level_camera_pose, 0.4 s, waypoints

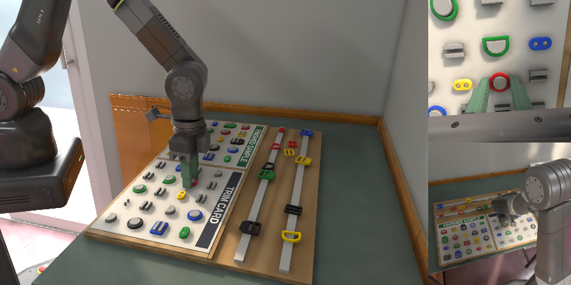R -61 408 667, -1 100 0, 30 0 95, 30. Camera 439, -1 43 90, 100 2 0
R485602417499600500530500595030

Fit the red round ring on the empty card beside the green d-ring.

R485602417499600500530500595040
